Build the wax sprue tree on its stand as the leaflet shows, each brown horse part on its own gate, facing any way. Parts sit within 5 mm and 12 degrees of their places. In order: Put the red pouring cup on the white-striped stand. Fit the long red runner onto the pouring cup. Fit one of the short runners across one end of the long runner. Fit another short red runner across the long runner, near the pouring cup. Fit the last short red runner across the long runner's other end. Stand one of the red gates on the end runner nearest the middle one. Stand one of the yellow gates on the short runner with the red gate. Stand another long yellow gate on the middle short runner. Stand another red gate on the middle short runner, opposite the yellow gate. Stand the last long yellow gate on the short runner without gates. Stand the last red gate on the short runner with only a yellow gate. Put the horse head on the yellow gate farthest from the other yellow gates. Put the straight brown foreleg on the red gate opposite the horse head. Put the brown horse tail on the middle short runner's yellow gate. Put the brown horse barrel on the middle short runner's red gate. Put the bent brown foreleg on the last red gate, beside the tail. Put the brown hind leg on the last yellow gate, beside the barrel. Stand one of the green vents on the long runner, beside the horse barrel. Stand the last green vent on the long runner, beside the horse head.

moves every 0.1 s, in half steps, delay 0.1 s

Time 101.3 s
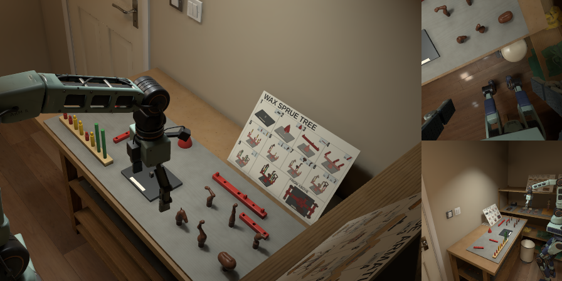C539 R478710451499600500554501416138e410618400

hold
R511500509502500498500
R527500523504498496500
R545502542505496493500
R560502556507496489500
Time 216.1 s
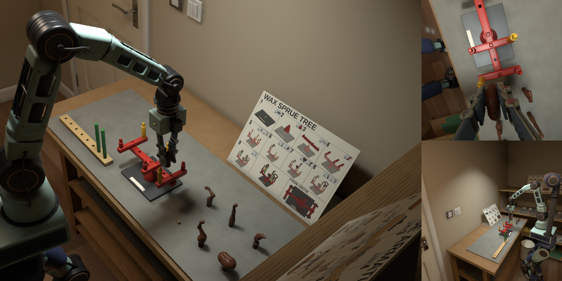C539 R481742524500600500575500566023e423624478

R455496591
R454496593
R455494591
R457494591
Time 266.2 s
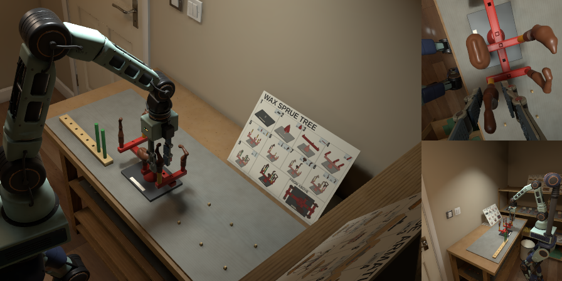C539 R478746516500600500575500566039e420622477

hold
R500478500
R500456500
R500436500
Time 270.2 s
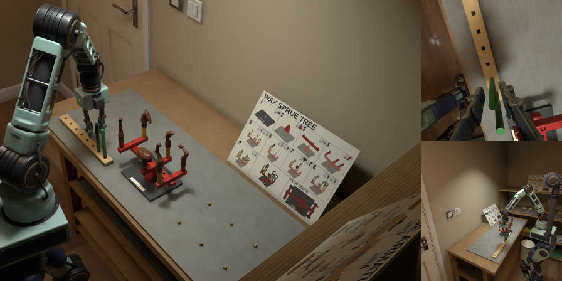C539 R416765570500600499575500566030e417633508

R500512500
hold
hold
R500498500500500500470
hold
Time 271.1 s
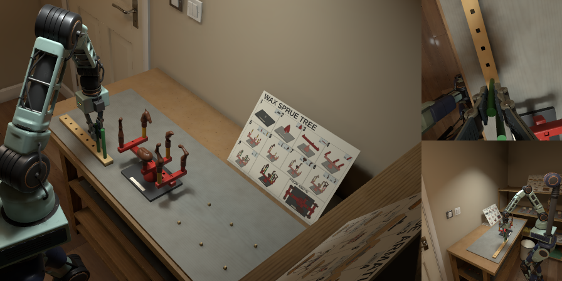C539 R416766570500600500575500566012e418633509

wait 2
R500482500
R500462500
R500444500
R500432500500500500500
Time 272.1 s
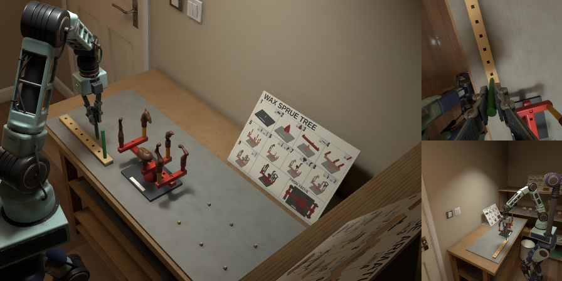C539 R417742570500600500575500566012e412625495

R498422500
R500424500
R502422500
R502422498500502500500
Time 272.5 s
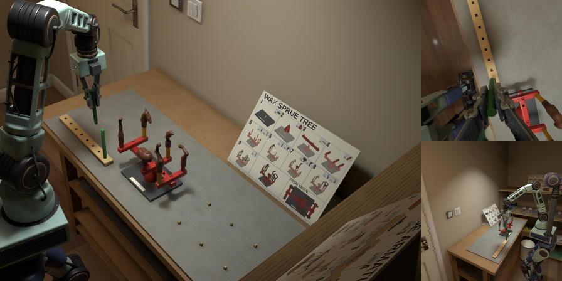C539 R416726570500600500575500566012e408622488

R507424493500510500500
R517422490498518500500
R538434478498530500500
R559452466500542500500
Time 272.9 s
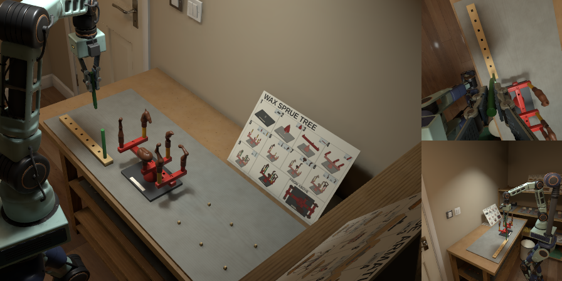C539 R419709569500600500581500559012e405620482

R574476454500550500500
R583496449500558500500
R583506449500560500500
R581510451498560500500
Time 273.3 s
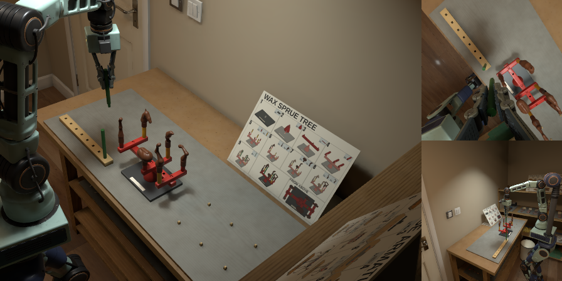C539 R438705557500600501599500516012e404619477

R579510451498558498500
R579512451500560498500
R579510449500560500500
R581508449500560500500
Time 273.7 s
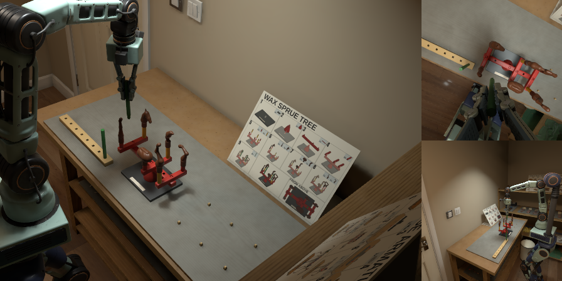C539 R453707548500600500597500476012e407619475

R583512451500558498500
R583516449500554498500
R574532454500548498500
R562550461500540498500
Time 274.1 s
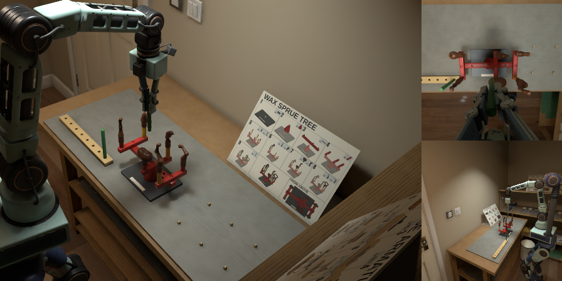C539 R474712535499600500575501434012e412620476

R542564475500524498500
R523570488500508500500
R510574495
R502574500
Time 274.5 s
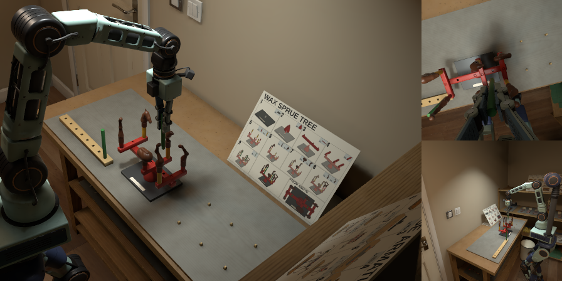C539 R480725531499600500567500426012e418622480

R498570500
R498568500
R500554500
R500538502
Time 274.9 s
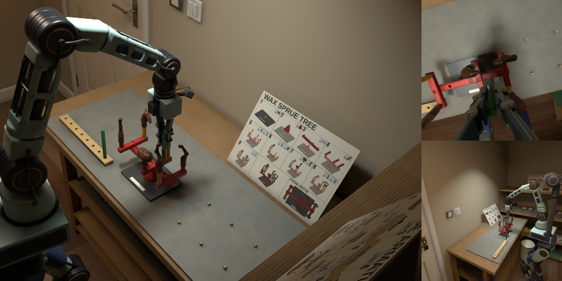C539 R480742531499600500567500426012e423625483

R498522500
R500506500
hold
hold
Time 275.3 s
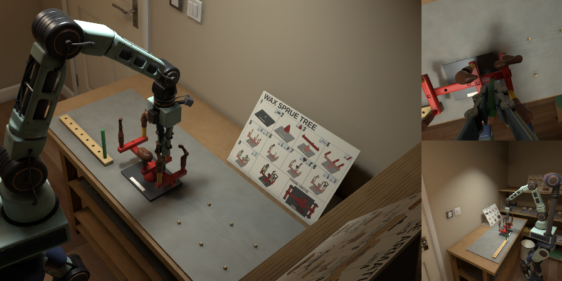C539 R480744531500600500567500426012e424625484

R500508500
R500518498
R500522498
R500520500
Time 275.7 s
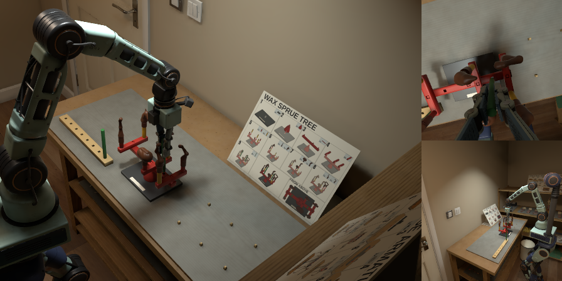C539 R480748531500600500567500426012e426626485

R500518500
R498518500
R498512500
hold
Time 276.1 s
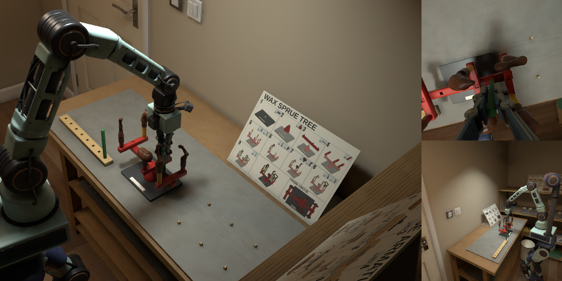C539 R480751531500600500567500426012e427627486

hold
hold
hold
hold
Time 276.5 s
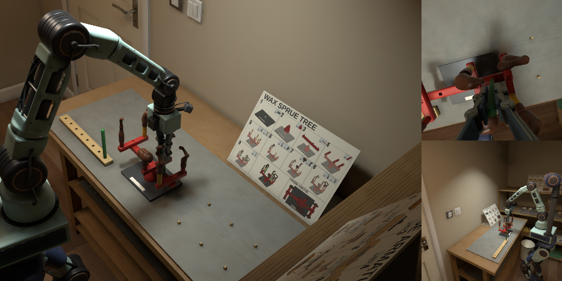C539 R480751531500600500567500426012e427627486

R500502500500500500513
hold
hold
hold
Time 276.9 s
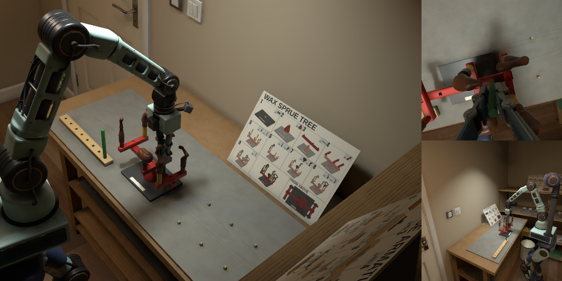C539 R480751531500600500567500426025e427627486

hold
hold
hold
hold
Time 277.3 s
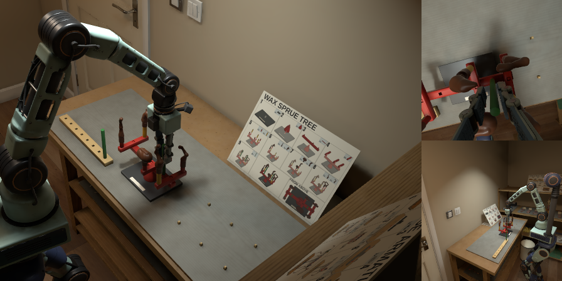C539 R480751531500600500567500426025e427627486

R500480500
R500456500
R500436500
R498426500
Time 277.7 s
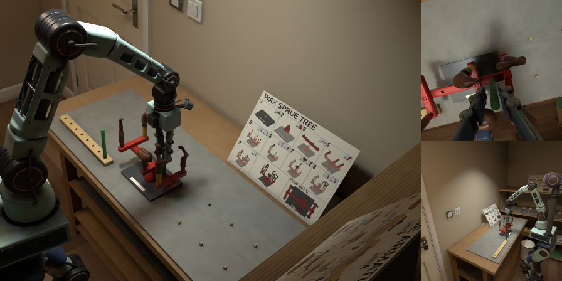C539 R480745531500600500567500426025e423625483

R496420502
R487422507
R460440522
R432462537
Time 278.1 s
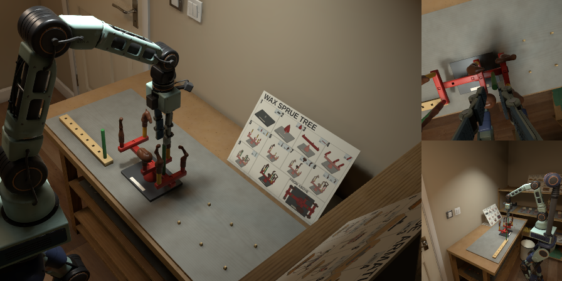C539 R477728532500600500567500426025e416621479

R415480549
R409494552500502500503
R405498554
R403498554
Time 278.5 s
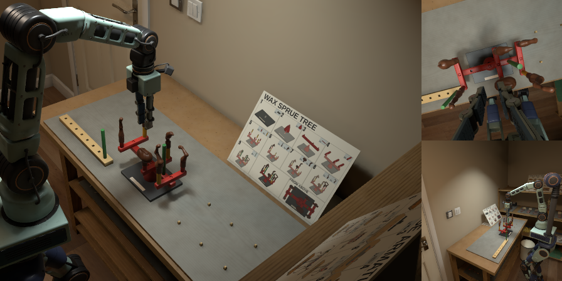C539 R458724543501600500566499425028e409620478

R405496552
R405498552
R411506550
R415518549
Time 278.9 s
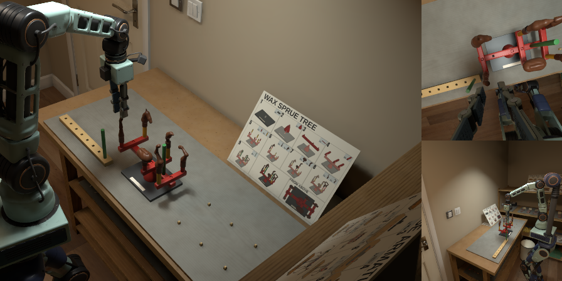C539 R437723555501600499566499425028e406620480

R430540540
R451562527502500502500
R477572514
R490572505
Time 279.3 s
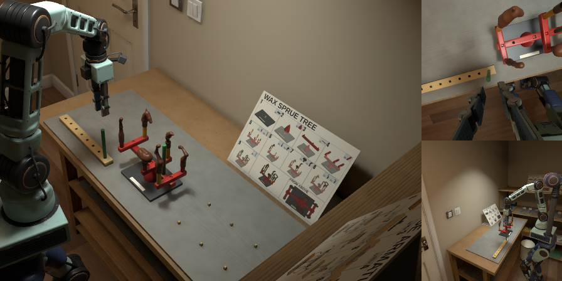C539 R424736562501600499566499425028e408622488

R498560502
R500542500
R500522500
hold
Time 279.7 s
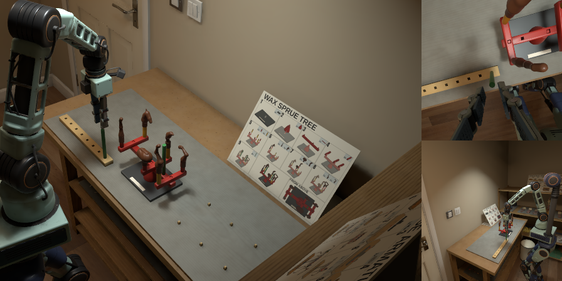C539 R423745562500600499566499425028e410624492

hold
hold
hold
R500520500
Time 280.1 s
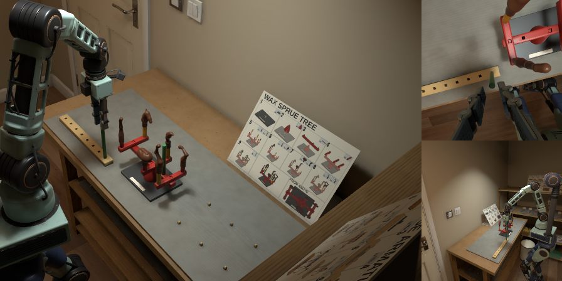C539 R423745563500600500566500425028e410624492

R500540500
R502558502
R500566500
R498562500
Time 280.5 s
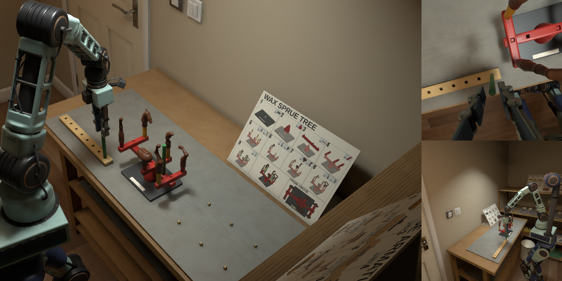C539 R423759563500600499566500425028e414627499

R500548500
R500534500
R500522500
R500512498
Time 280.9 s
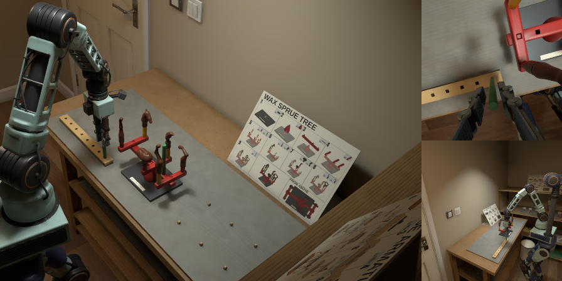C539 R423766563500600500566500425028e416630504

hold
hold
R500498502500500500472
hold
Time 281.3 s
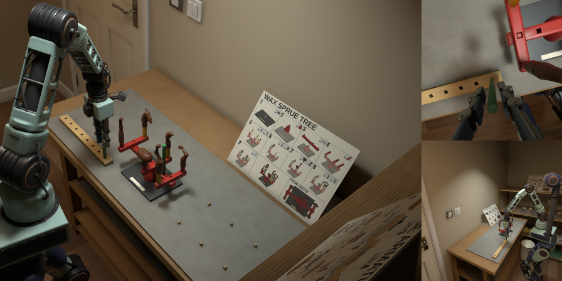C539 R423766563500600500566500425026e416630504

R500500500
hold
hold
hold
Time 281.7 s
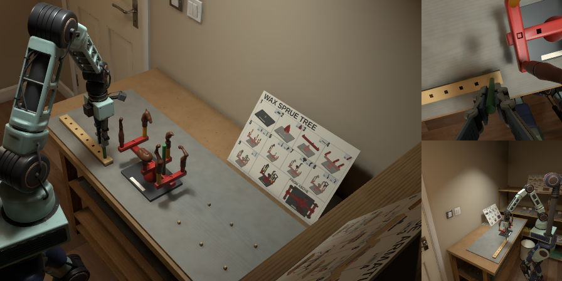C539 R423766563500600500566500425012e416630504

hold
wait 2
R500482500
R500462500
R500440500
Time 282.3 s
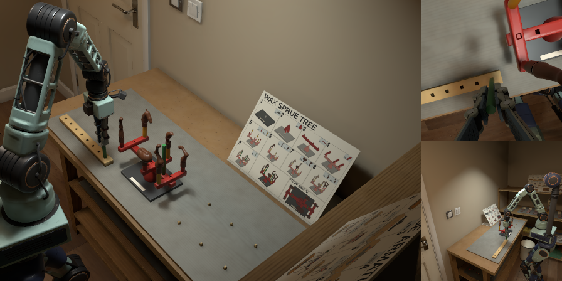C539 R423760563500600500566500425012e415629502

R500430500
R500424500
R500422500
R500422500
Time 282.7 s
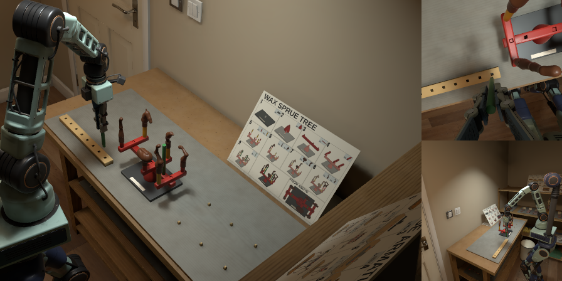C539 R423743563500600500566500425012e410624492

R500420500
R502422498
R502422500
R506422499
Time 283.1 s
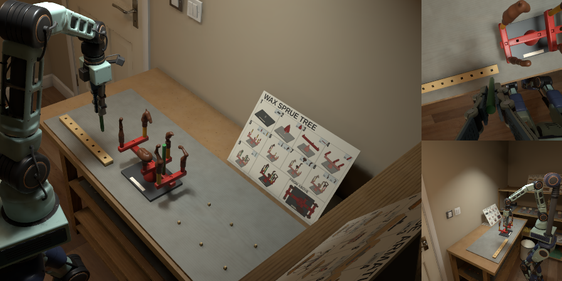C539 R423727563500600500566500425012e406621484

R516422496
R534424494
R551430491
R573444488
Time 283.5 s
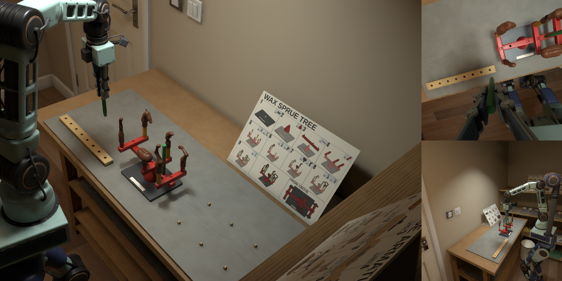C539 R430710561500600500566500425012e404620479

R587462485
R595486484
R591506484
R569536489
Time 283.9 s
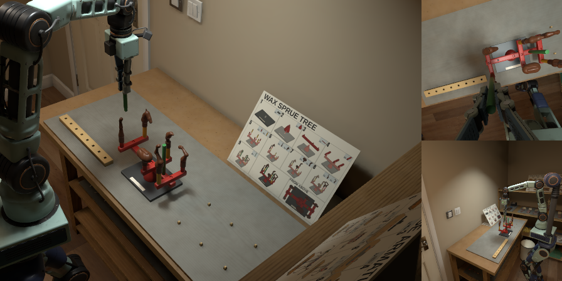C539 R450706558499600500567501425012e409621482

R544562493
R520576498
R506576499
R500574500
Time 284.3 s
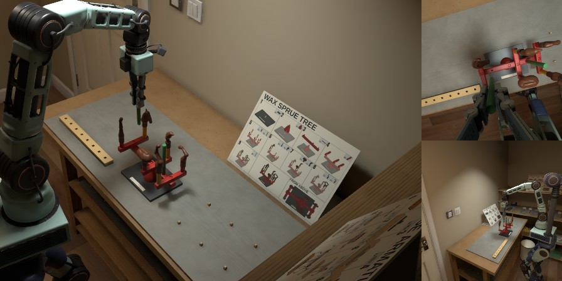C539 R456723557500600500566500425012e414623485

R500574500
R500574502
R500570500
R500558500
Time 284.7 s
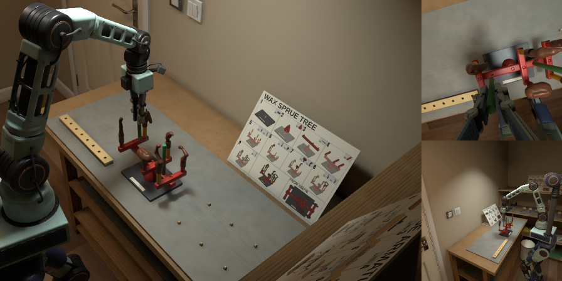C539 R456739557500600500566500425012e418625490

R498540500
R498520500
hold
hold
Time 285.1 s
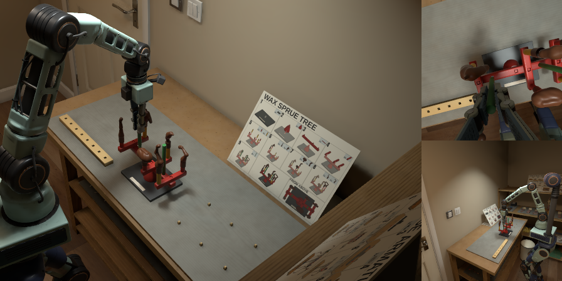C539 R456743557500600500566500425012e420626492

hold
R500510498
R500520498
R500524498
R498520500
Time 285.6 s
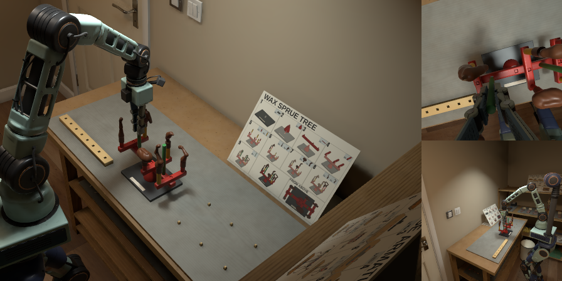C539 R456747557500600500566500425012e421627493

R498520500
R498522500
R500514500
hold
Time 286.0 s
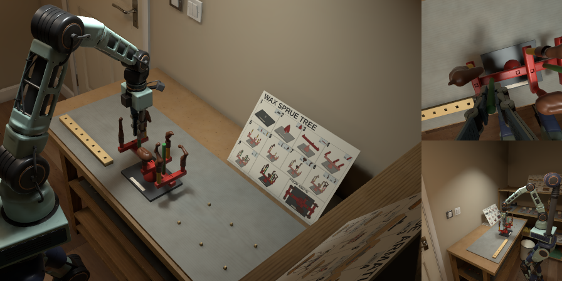C539 R456751557500600500566500425012e422628495

hold
hold
hold
hold
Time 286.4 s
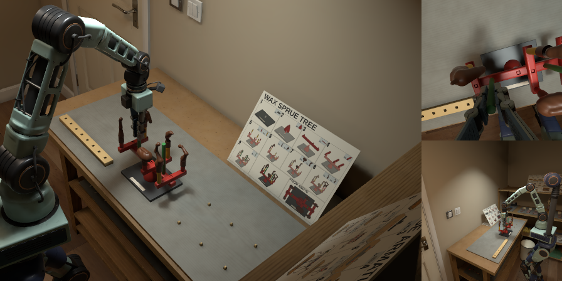C539 R456751557500600500566500425012e422628495

hold
R500500502500500500513
hold
hold
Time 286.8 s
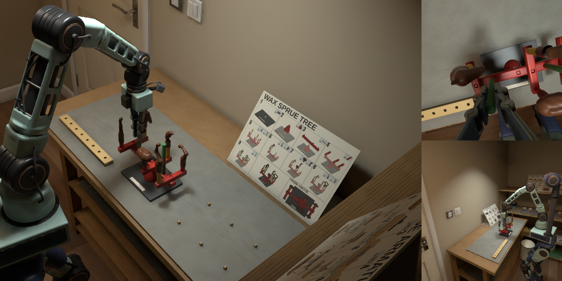C539 R456751557500600500566500425014e422628495

hold
hold
hold
R500498500
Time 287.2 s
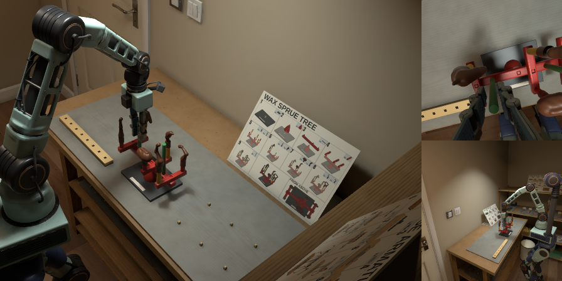C539 R456751557500600500566500425025e422628495

R500482500
R500462500
R500442498
R500430498
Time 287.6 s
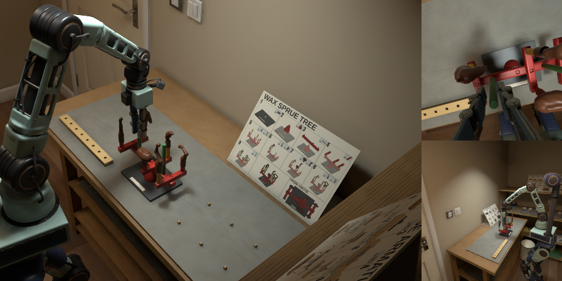C539 R456745557500600500566500425025e419626492

R500426500
R500426498498500500509
R501424490
R501428476500500502540
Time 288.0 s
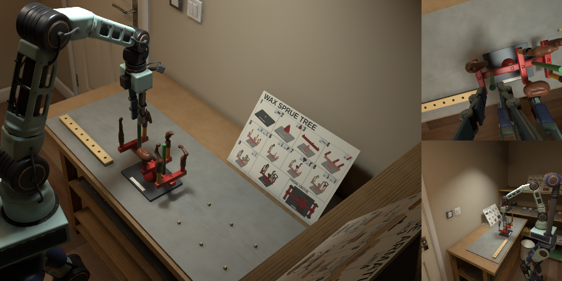C539 R456726556500600500566500425032e414623486

R501434454500500502540
R503442437498500500540
R503450433498500500540
R503460437500500500540
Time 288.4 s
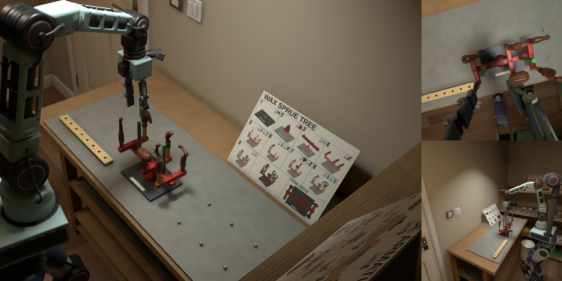C539 R456714546500600500567500425076e406619475

R503468451498500500540
R500478466498500500540
R502490484498500500527
hold
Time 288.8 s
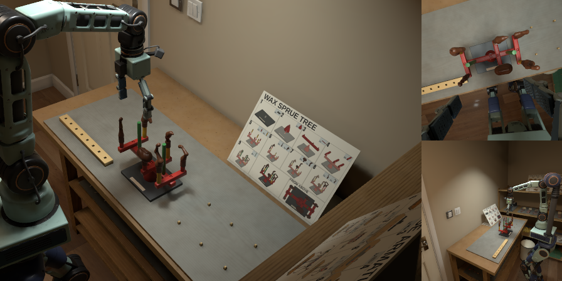C539 R457708536500600501567500425132e401618470

hold
hold
R489510513500480500487
R481520526500456500472
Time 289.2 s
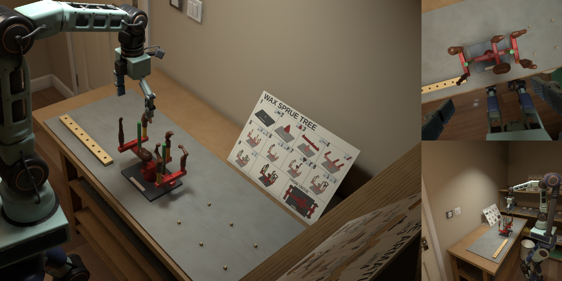C539 R456708537500600500571500430138e402618470

R477524531500444500500
R477524531500438500461
R479522526500436500500
R481522526500438500471
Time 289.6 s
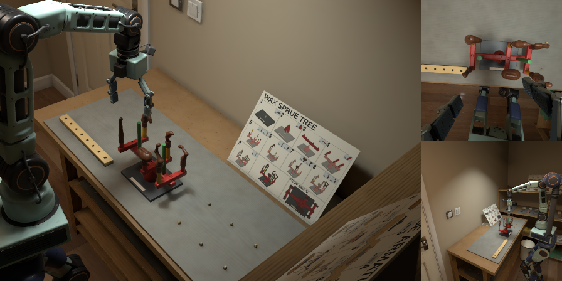C539 R451714543500600500595500469095e404619473

R480522524500440500500
R480520524500438500476
R481520526500436500500
R481520526500438500475
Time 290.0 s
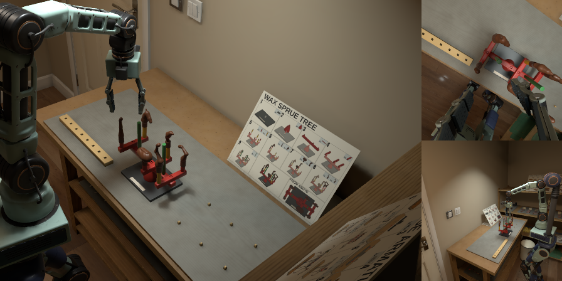C539 R447718548500600500599500511067e406619477

R481520528500440500500
R479522528500440500481
R479522528500446500500
R480520524500458500500
